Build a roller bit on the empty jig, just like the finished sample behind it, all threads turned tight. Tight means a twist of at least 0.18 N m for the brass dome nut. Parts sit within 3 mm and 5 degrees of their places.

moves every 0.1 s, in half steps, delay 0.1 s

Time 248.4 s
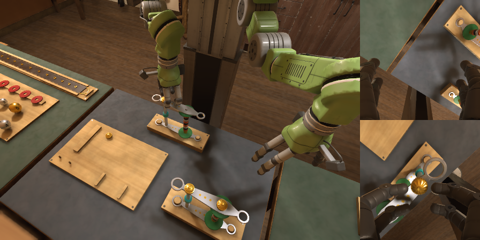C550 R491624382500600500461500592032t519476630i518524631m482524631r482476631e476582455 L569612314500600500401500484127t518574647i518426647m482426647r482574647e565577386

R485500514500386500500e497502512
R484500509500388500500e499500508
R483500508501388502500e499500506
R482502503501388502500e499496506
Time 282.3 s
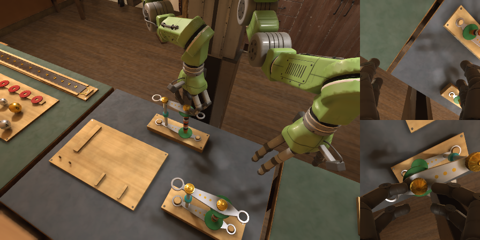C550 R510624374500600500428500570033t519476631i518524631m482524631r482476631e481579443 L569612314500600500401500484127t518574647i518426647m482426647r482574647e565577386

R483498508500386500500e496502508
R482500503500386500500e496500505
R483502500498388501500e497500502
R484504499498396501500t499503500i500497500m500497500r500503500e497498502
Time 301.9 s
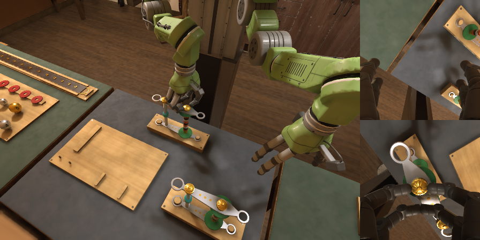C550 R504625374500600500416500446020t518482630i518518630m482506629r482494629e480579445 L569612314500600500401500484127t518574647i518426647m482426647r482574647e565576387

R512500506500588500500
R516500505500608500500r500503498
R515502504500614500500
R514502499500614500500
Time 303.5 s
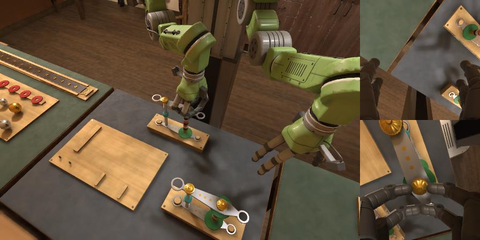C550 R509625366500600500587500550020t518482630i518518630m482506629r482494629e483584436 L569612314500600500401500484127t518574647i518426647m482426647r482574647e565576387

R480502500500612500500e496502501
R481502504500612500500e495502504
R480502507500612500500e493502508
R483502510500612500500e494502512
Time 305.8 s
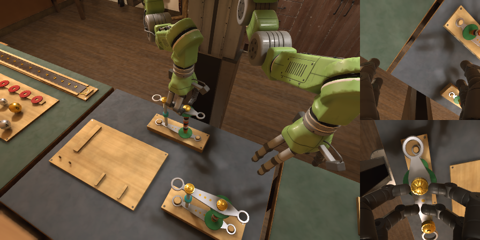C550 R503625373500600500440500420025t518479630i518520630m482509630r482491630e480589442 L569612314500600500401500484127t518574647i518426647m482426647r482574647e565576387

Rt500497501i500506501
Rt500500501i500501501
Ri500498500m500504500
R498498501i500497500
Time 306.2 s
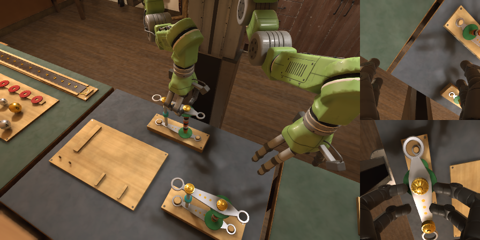C550 R503625373500600500441500420035t518475631i518527631m482523631r482477631e480588442 L569612314500600500401500484127t518574647i518426647m482426647r482574647e565576387

Rr500499500
hold
hold
R496496498500454500500
R493494490500408500500
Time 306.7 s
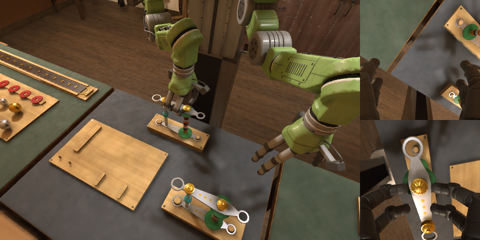C550 R503625373500600500441500420032t518476631i518524631m482524630r482476631e481588442 L569612314500600500401500484127t518574647i518426647m482426647r482574647e565576387

R495496486500390500500
R499498486500390500500
R502498486500388500500e501472492 Le500502500
R505498486500388500500
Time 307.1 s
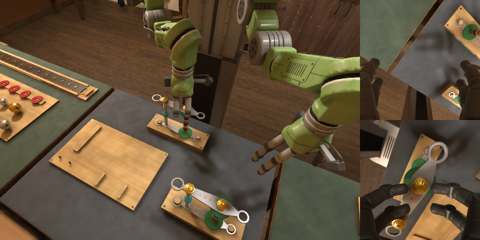C550 R502624370500600500512500401032t518476631i518524631m482524630r482476631e481584440 L569612314500600500401500484127t518574647i518426647m482426647r482574647e565576387

R509498488500390500500
R511500492500390500500
R514498495499390498500
R515498496499390498500
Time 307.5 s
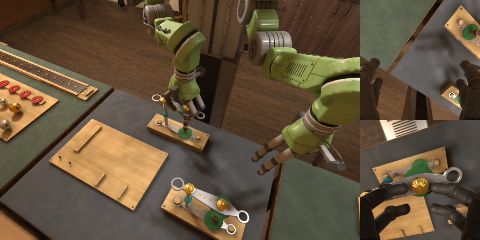C550 R504624366500600500587501451032t518476631i518524631m482524630r482476631e482578438 L569612314500600500401500484127t518574647i518426647m482426647r482574647e565576387

R516498501498388501500e505498496
R515498504498388501500e505502496
R513500508500390500500e503502500
R514500512500390500500e502498503
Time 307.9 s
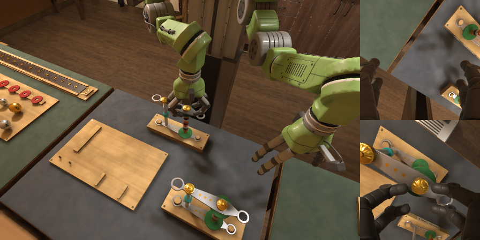C550 R507624366499600500598501522032t518476631i518524631m482524630r482476631e483578437 L569612314500600500401500484127t518574647i518426647m482426647r482574647e565577387

R514500515500390500500e502500506
R509498516500390500500e500502507
R506498518500388500500e499506508
R504498519500390500500e498504511
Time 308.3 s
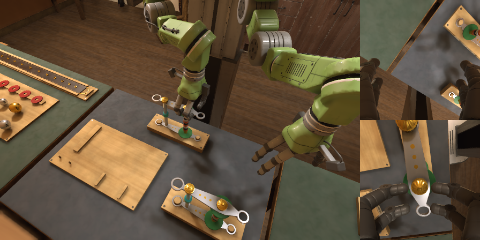C550 R510624368500600500549500587032t518476631i518524631m482524630r482476631e483578439 L569612314500600500401500484127t518574647i518426647m482426647r482574647e565577387

R500500520500390500500e495502514
R496500518500388500500e495502514
R493502518500388500500e494506512
R490504517500398500500t500503500i500497500m500497500r500503500e494504512
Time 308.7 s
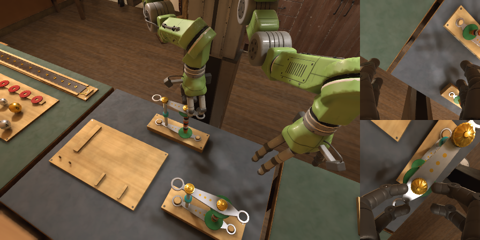C550 R511624372500600500459500591032t518476631i518524631m482524630r482476631e482579442 L569612314500600500401500484127t518574647i518426647m482426647r482574647e565577387

R491504512500436500500t500505500i500495500m500495500r500505500
R496500505500476500500i500495500r500505500
Rt500503500i500495500m500495500r500505500
Rt500498500i500495500m500495500r500505500
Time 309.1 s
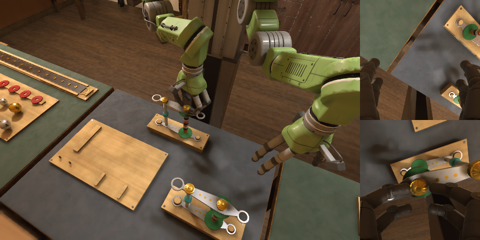C550 R509625374500600500427500568025t518480631i518520631m482520630r482480631e481579444 L569612314500600500401500484127t518574647i518426647m482426647r482574647e565577387

Ri500495500m500495500r500505500
Ri500500499m500495500r500505500
Rm500495500r500505500
Ri500501500m500495500r500505500
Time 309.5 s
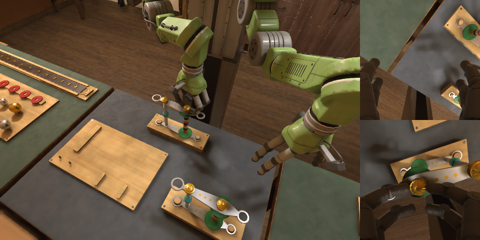C550 R509625374500600500427500568023t518478631i518517631m482514631r482485631e481579444 L569612314500600500401500484127t518574647i518426647m482426647r482574647e565577387

Rm500495500r500505500
Rm500495500r500505500
Rm500495500r500505500
Rt500503500i500499500m500498500r500503500
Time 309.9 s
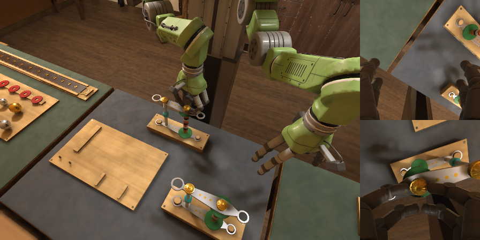C550 R510625374500600500427500568025t518478631i518518631m482509631r482491631e481579444 L569612314500600500401500484127t518574647i518426647m482426647r482574647e565577387

Rt500506498i500496498m500498498r500503498
Rt500508497i500492496m500495495r500506495
Rt500507497i500491496m500493495
R498500501500508500500t500504499i500495498m500497498r500503498
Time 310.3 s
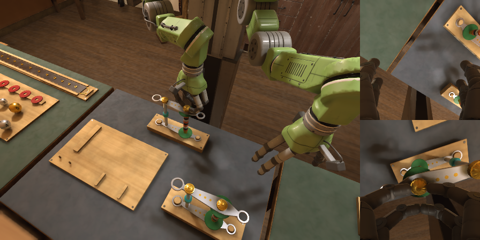C550 R510625374500600500427500568020t518481630i518517630m482507630r482494630e481579444 L569612314500600500401500484127t518574647i518426647m482426647r482574647e565577387

R502500496500546500500t500503499
R506500491500588500500
R506502488500608500500
R502502486500612500500
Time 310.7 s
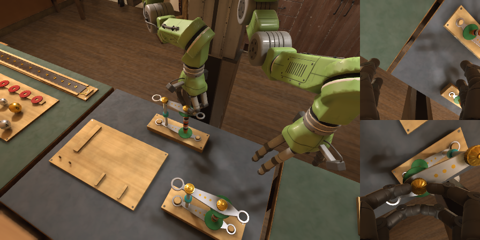C550 R510625372500600500454500589020t518481630i518517630m482506629r482494629e482580442 L569612314500600500401500484127t518574647i518426647m482426647r482574647e565577387

R498502487500612500500
R494500485500610500500
R490500487500610500500e502510486
R487500490499612498500e498502491
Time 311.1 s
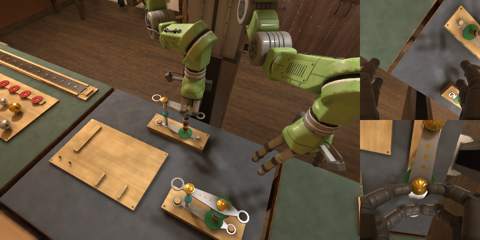C550 R511625369500600500535500594020t518481630i518517630m482506629r482494629e484584437 L569612314500600500401500484127t518574647i518426647m482426647r482574647e565577386

R487502492499612498500t500504499i500493497m500496498r500504498e498500494
R485502494500610500500e498500494
R482502496500612500500t500505498i500492496m500495497r500505497e496500498
R480502500500612500500i500490496m500494497r500506497e494502502
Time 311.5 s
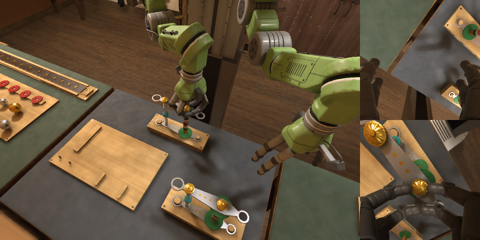C550 R508625366500600500593500537020t518482630i518518630m482506629r482494629e483584436 L569612314500600500401500484127t518574647i518426647m482426647r482574647e565577387

R481502504500612500500e495504506
R480500507498610501500e494504509
R481500512498610501500e494504512
R484502515500610500500e494502515
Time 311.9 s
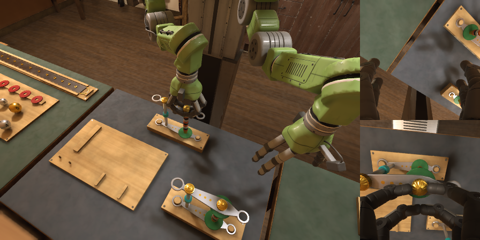C550 R505625366500600500590500456020t518482630i518518631m482506629r482494629e482585437 L569612314500600500401500484127t518574647i518426647m482426647r482574647e565577387

R485502516500612500500e494500515
R489502518500612500500e493500518
R492502519500610500500e495504516
R494502522500610500500e496512515
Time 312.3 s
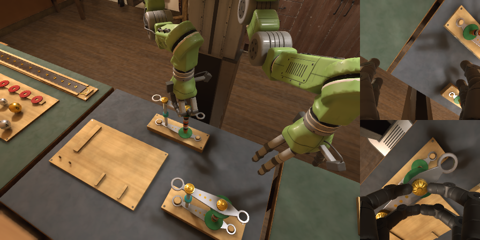C550 R503625369500600500517500401020t518482630i518518631m482506629r482494629e481585440 L569612314500600500401500484127t518574647i518426647m482426647r482574647e565576387

R498502521498612501500e498516511
R502502519500604500500t500504498i500492496m500495497r500505497
R501502514500564500500t500502499i500498499m500498499r500502499
Rt500499500i500501501m500501500r500499500
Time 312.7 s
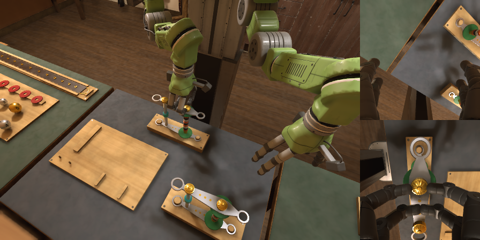C550 R503625372500600500449500414020t518482630i518517630m482506629r482494629e480588442 L569612314500600500401500484127t518574647i518426647m482426647r482574647e565577386

Ri500502501
R500502503500500500500t500498500i500503501m500502500r500498500
Rt500497500i500504500m500503500r500497500
Rt500494501i500507500m500508500r500493500
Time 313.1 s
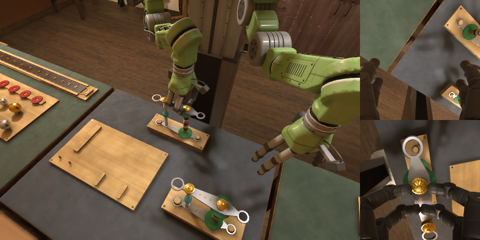C550 R503625373500600500440500420022t518481630i518519631m482508629r482493630e480589442 L569612314500600500401500484127t518574647i518426647m482426647r482574647e565577386

Rt500492501i500508500m500515501r500485501
Rt500496500i500505500r500486501
Rt501500500i500501500
R500498503i500498500
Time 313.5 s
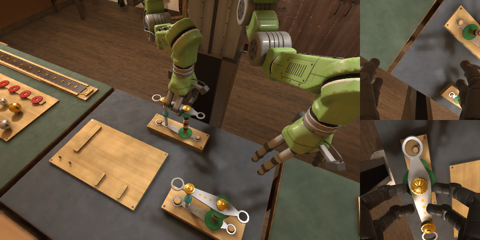C550 R503625373500600500440500420037t518474631i518526631m482520630r482481630e480589442 L569612314500600500401500484127t518574647i518426647m482426647r482574647e565577386

Rt500502500m500502500
hold
hold
hold
R495496496500450500500
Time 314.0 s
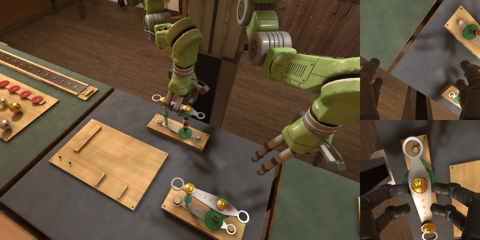C550 R503625373500600500440500420032t518476631i518524631m482524630r482476631e480588442 L569612314500600500401500484127t518574647i518426647m482426647r482574647e565577386

R494494489500402500500
R495496486500384500500
R498496484500382500500
R504498485500382500500
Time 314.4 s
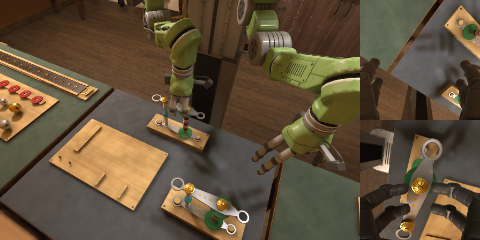C550 R502624370500600500506500400032t518476631i518524631m482524630r482476631e481584440 L569612314500600500401500484127t518574647i518426647m482426647r482574647e565577386

R508498487498384501500
R509498488498384501500e504474492
R511498492500382500500
R516498495500382500500
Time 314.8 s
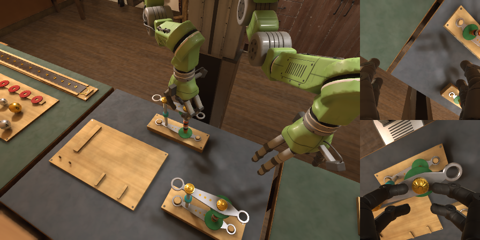C550 R503624367499600500574500432032t518476631i518524631m482524630r482476631e481580439 L569612314500600500401500484127t518574647i518426647m482426647r482574647e565577387

R517500500500382500500
R517498502499384498500e505498496
R516500505499382498500e504504499
R514500509500382500500e504502502
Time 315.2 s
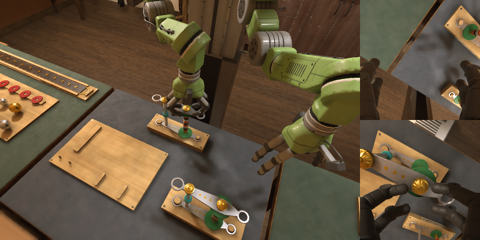C550 R507624366500600500599500514032t518476631i518524631m482524630r482476631e482577438 L569612314500600500401500484127t518574647i518426647m482426647r482574647e565577387

R512498513500382500500e502502503
R510500517500384500500e500506507
R507498520498382501500e498504511
R504498519500382500500e497502512
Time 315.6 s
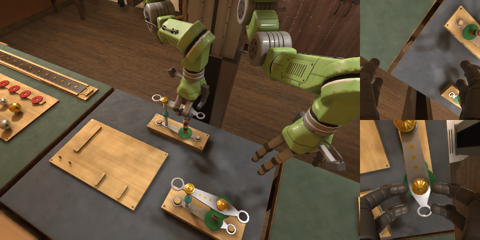C550 R510625368500600500551500586032t518476631i518524631m482524630r482476631e483578438 L569612314500600500401500484127t518574647i518426647m482426647r482574647e565577387

R500500520500382500500e497504512
R496498521500382500500e495504514
R493500520500384500500e494504515
R489498516500384500500e494504512
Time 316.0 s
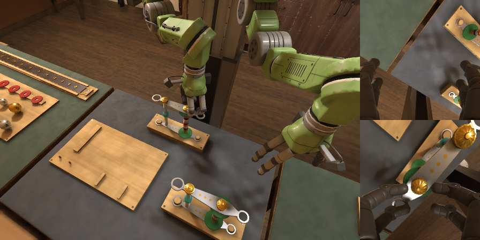C550 R511624372500600500466500594032t518476631i518524631m482524630r482476631e482578442 L569612314500600500401500484127t518574647i518426647m482426647r482574647e565577387

R485498514500382500500e494506512
R483500510500382500500e493500510
R482500509500382500500e494498509
R482504506500382500500e496502505
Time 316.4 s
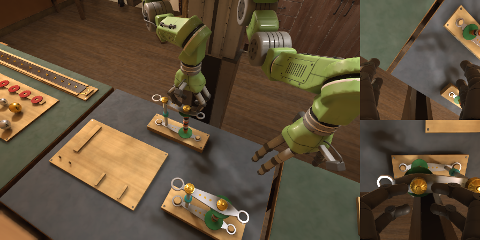C550 R507624374500600500403500523032t518476631i518524631m482524630r482476631e480579445 L569612314500600500401500484127t518574647i518426647m482426647r482574647e565577386

R484508502500390500500t500503500i500497500m500497500r500503500e495502504
R490506500498430501500t500505500i500495500m500495500r500505500
R496502501i500495500r500505500
Rt500503500i500495500m500495500r500505500
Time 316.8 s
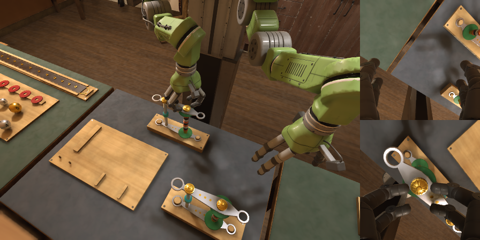C550 R505625374500600500408500461028t518479630i518522631m482522630r482478631e480579446 L569612314500600500401500484127t518574647i518426647m482426647r482574647e565577386

Rt500497500i500495500m500495500r500505500
Ri500495500m500495500r500505500
Ri500500499m500495500r500505500
Rt500499500i500501499m500495500r500505500
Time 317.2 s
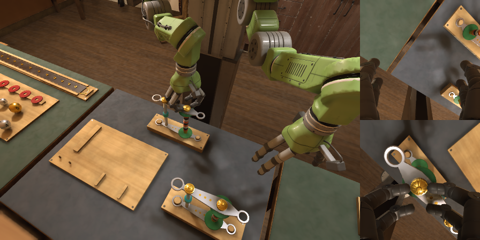C550 R505626374500600499408499460024t518478631i518518631m482516630r482484631e480579446 L569612314500600500401500484127t518574647i518426647m482426647r482574647e565577386

Rm500495500r500505500
Rm500495500r500505500
Rm500495500r500505500
Rm500495500r500505500
